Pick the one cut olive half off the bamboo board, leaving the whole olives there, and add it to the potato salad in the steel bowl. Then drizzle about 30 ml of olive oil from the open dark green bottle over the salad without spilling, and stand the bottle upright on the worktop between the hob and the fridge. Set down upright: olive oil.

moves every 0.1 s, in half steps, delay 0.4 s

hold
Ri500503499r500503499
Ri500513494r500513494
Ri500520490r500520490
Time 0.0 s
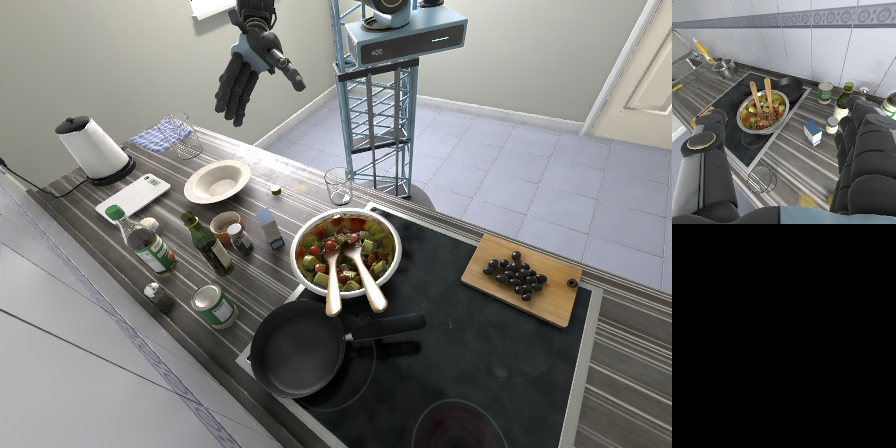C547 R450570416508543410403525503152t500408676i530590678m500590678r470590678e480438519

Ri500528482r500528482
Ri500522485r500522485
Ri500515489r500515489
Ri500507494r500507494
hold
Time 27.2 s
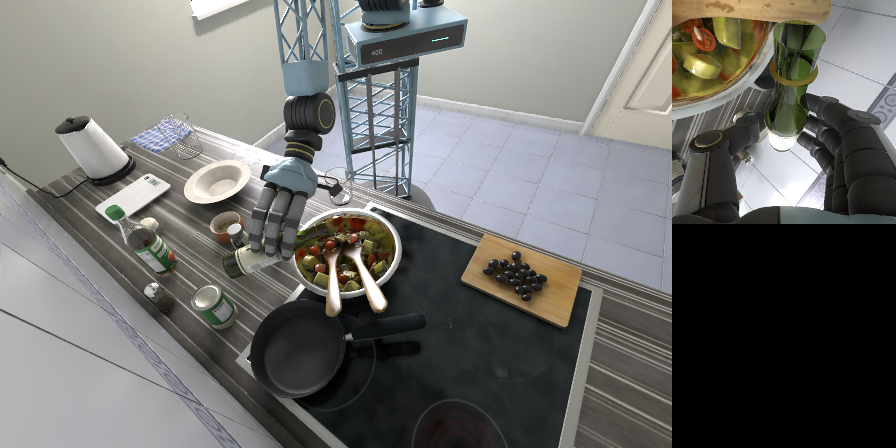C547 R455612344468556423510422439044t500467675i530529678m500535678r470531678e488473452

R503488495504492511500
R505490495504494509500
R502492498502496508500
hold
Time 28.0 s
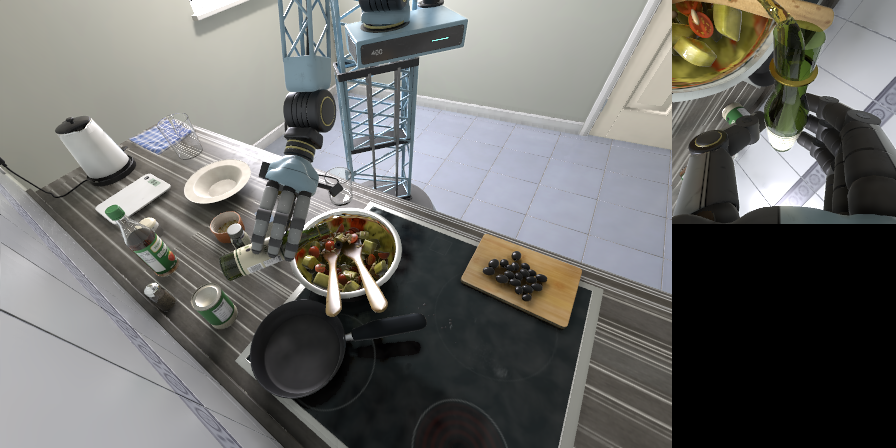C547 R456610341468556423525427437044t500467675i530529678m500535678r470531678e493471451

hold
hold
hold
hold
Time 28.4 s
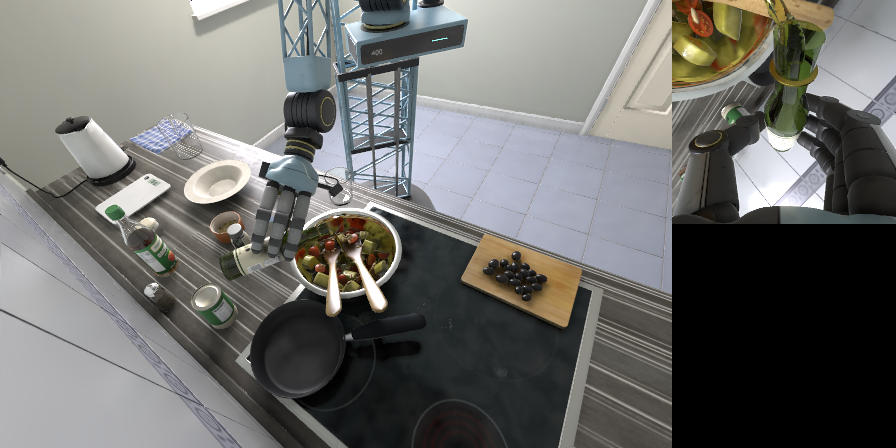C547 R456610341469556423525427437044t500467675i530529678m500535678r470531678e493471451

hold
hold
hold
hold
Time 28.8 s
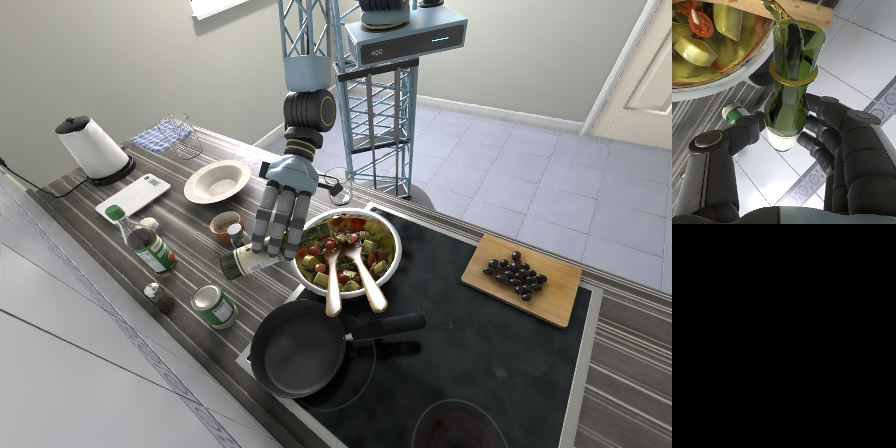C547 R456609341469556423525427437044t500467675i530529678m500535678r470531678e493471451

hold
R500498502
R499502504497504495500
R497506507496508489500
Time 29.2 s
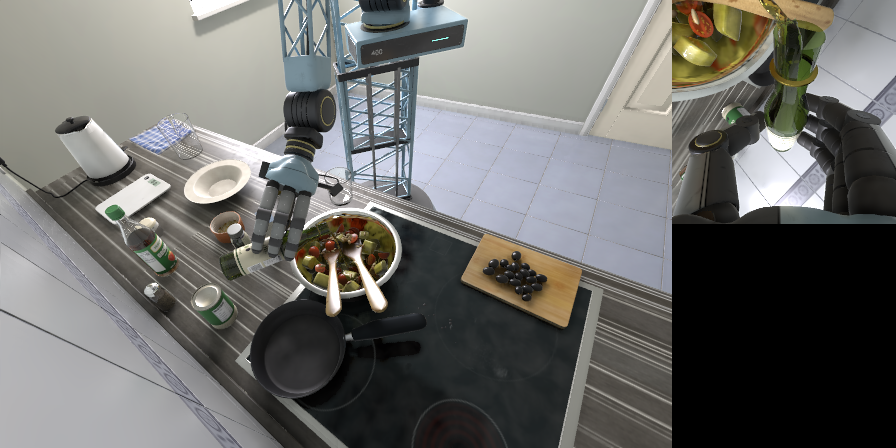C547 R456609341469556423525427437044t500467675i530529678m500535678r470531678e493471451

R495510513493512483500
R495514515492514479500
R496518519489518476500
R495516517489518474500
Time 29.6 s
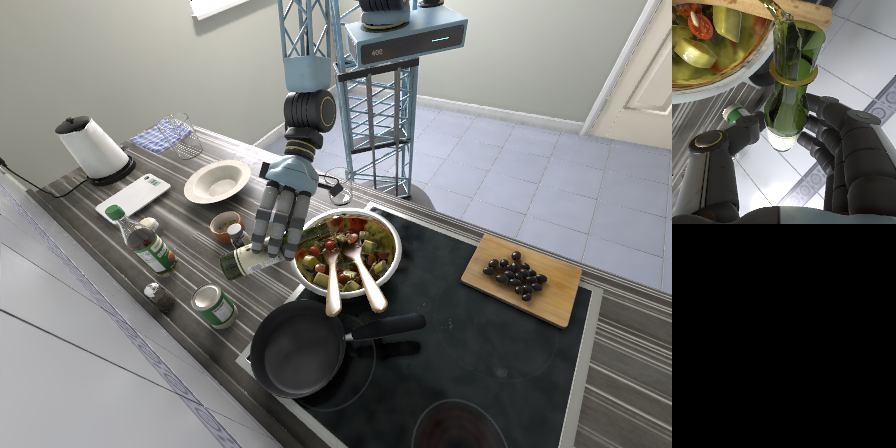C547 R456610342469556423520425437044t500467675i530529678m500535678r470531678e491472451

R497512515489516478500
R498508513493512483500
R502504508496508491500
hold
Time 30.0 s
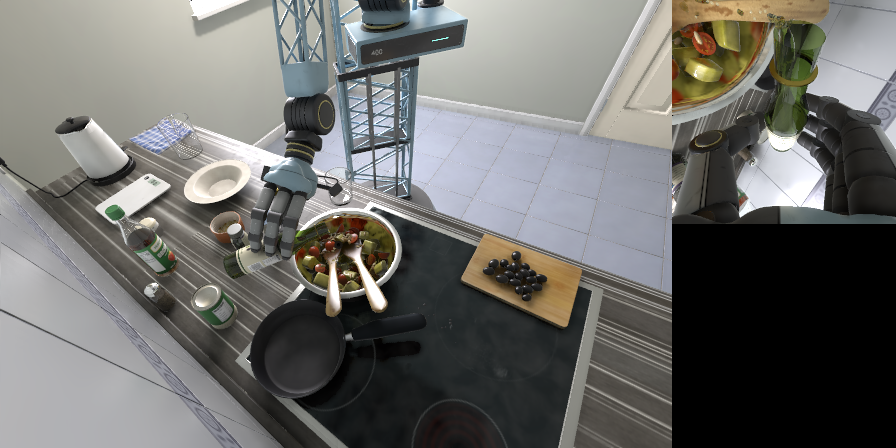C547 R455614345469556423500419441044t500467675i530529678m500534678r470531678e484474452

hold
hold
hold
R500496502500500498500
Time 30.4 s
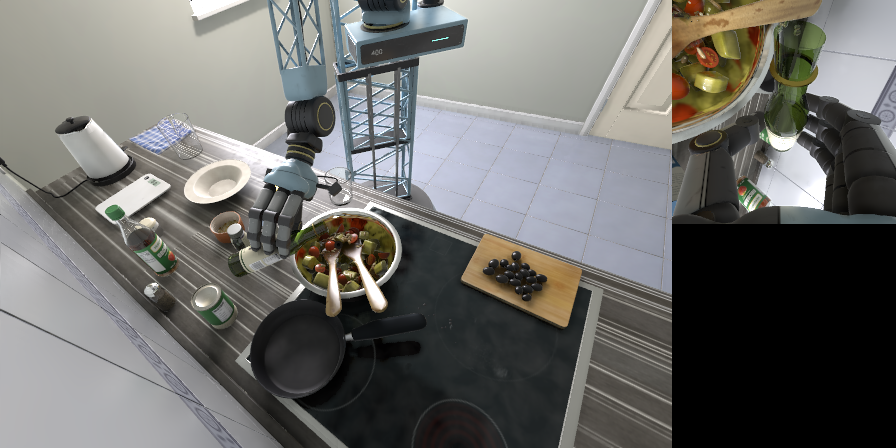C547 R455615346469556423489418444044t500467675i530529678m500534678r470531678e481475453

R501494504497504496500
R500492508494508491500
R500492510493512485500
R496490513492514479500
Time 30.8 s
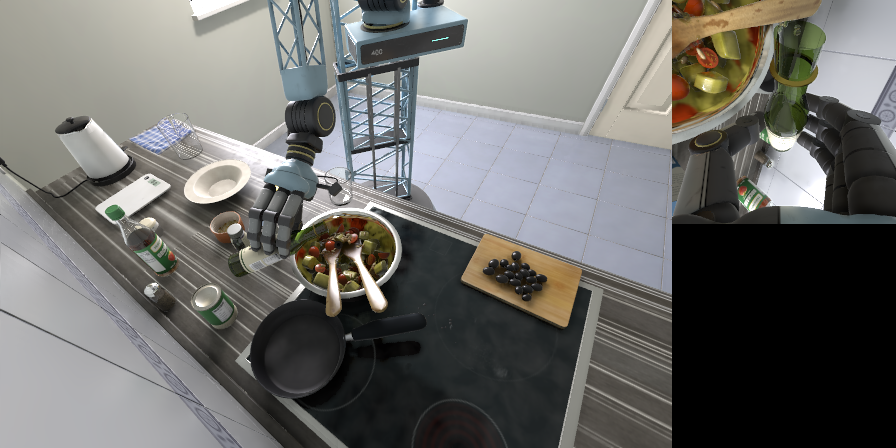C547 R455615346469556423489418444044t500467675i530529678m500534678r470531678e481475453

R493488514489518476500
R483488516488520472500e455500531
R476488513488520472500e449504533
R468490513488520472500
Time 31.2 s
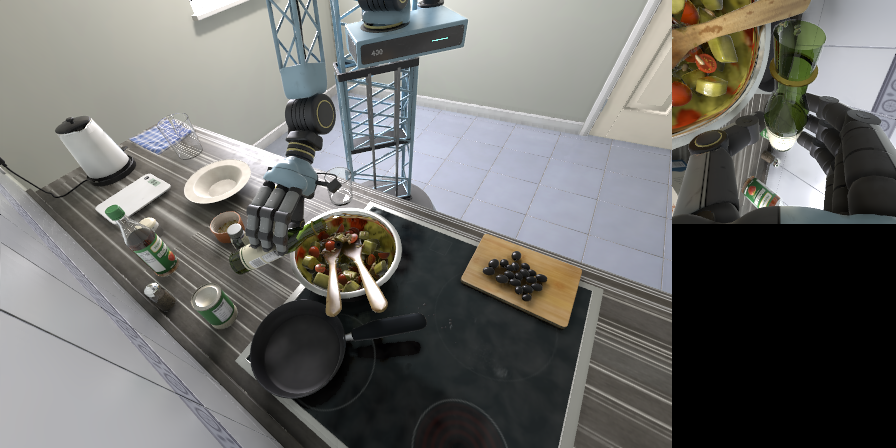C547 R455614348469556423477417449044t500467675i530529678m500534678r470531678e478474456

R468492513488520472500
R468492513488520470500
R468492513488520470500
R464490513486522472500
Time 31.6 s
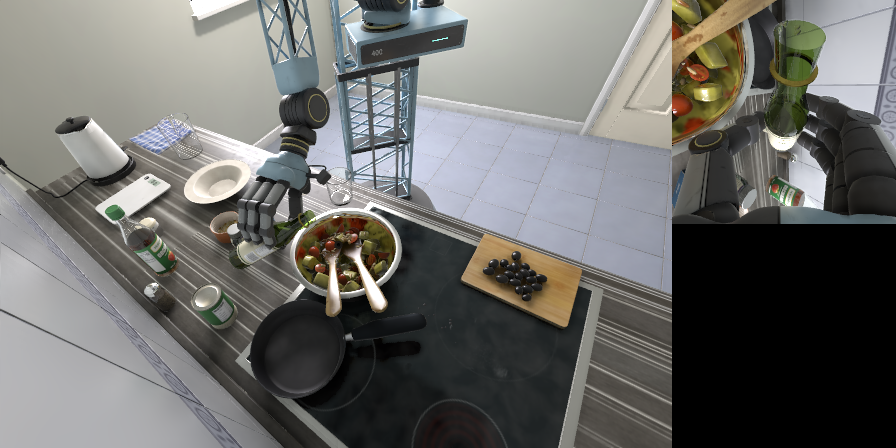C547 R450612350468556423454420461044t500467675i530529678m500535678r470531678e469474462

R466492513486522472500
R466492513488520472500
R464492513488520472500
R462492514488522472500
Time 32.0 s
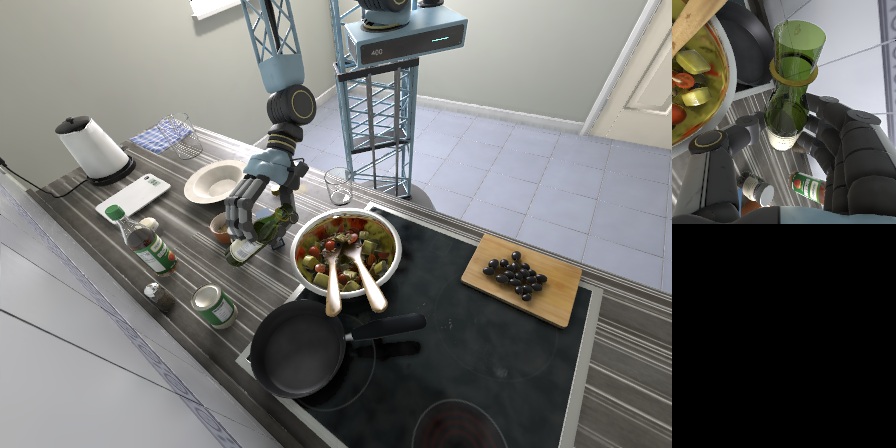C547 R443611353469556423433430476044t500467675i530529678m500535678r470531678e460476469

R462494514487522474500
R462494514487522474500
R460494516487522474500
R457496517489524474500
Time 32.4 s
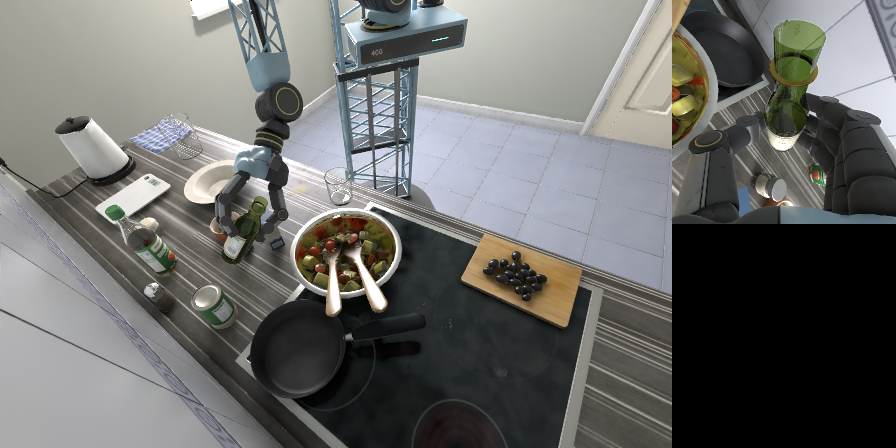C547 R436610355468556423418444493044t500467675i530529678m500535678r470531678e451478476

R455496517489524474500
R454496515487524474500
R453496518487524474500e459526541
R451498518487524476500e461526539
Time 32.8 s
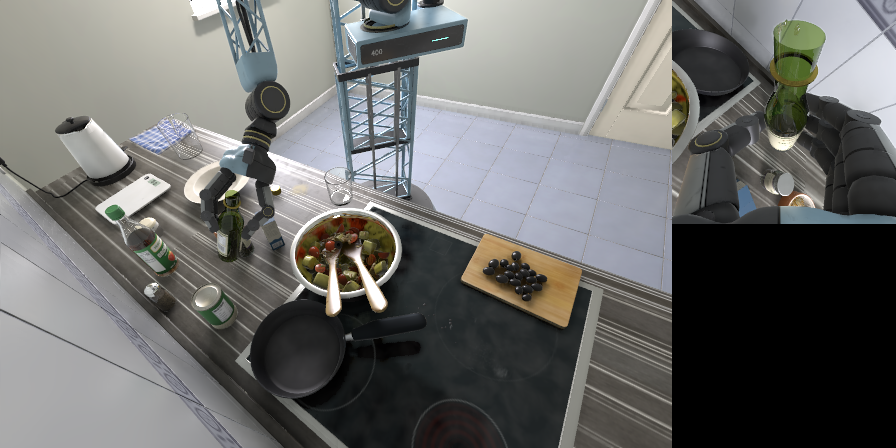C547 R427610358466555424409460511044t500467675i530529678m500535678r470531678e443482483

R451500518487524476500e464524536
R451510518487526476500e465530529
R450520516489524476500e463540528
R458546515492518481500
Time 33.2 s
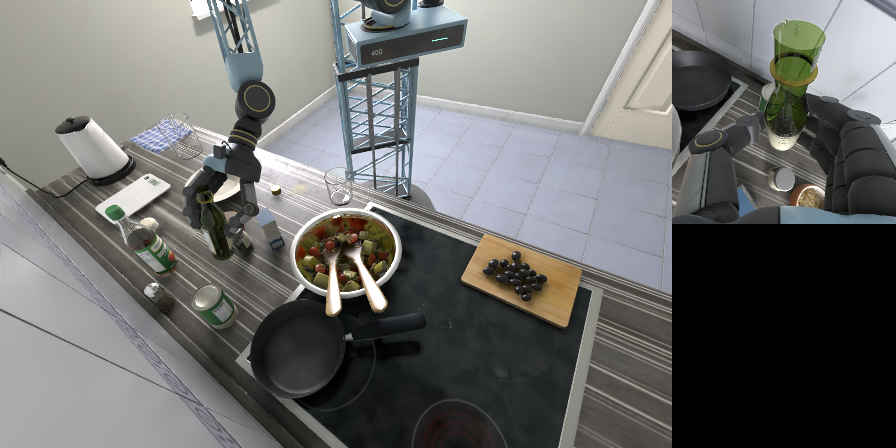C547 R418610361463555425407479530044t500467675i530529678m500535678r470531678e436486491

R470566512494512489500
R485576507497506495500
R491566506
R497548505
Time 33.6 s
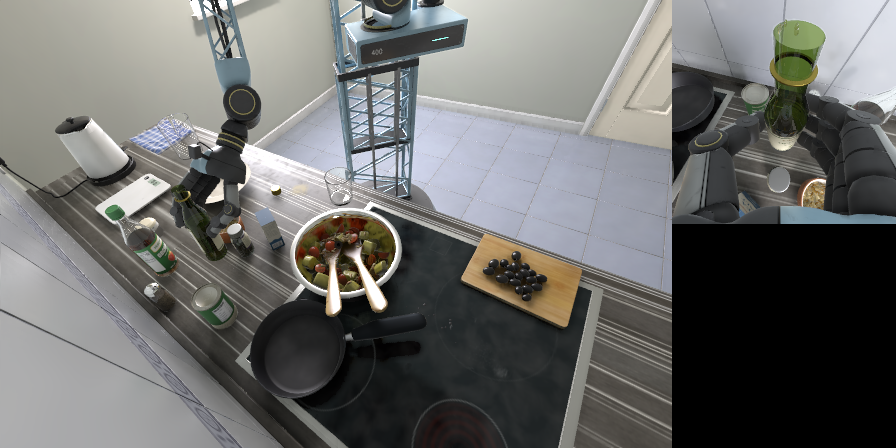C547 R407614364460556427411497546044t500467675i530529678m500535678r470531678e428494496

R501532504
R502520502
R502516502
hold
